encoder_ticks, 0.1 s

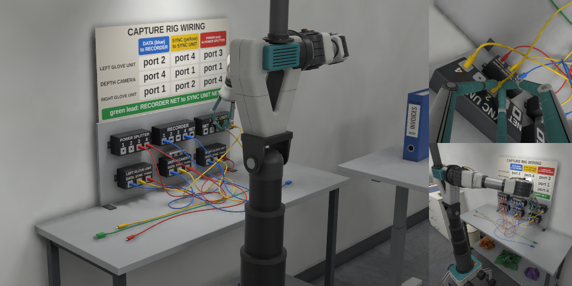R joints 77 72 -95 111 61 -65 -56, 590 -432 213, 34 -9 -94, -21 96 -16, 4, tips 0 -12 197, 5 5 196, -2 5 197. Torso joints 487. Base. Camera -1193 1428 843, 68 -69 -26, -71 -70 1
2927,2865,967,3315,2740,1311,1409,4,0,-12,197,5,5,196,-2,5,197,487,0,0,2048

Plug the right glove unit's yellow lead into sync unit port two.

2923,2874,968,3325,2730,1320,1412,35,0,14,186,-25,-13,180,26,-15,179,487,0,0,2048
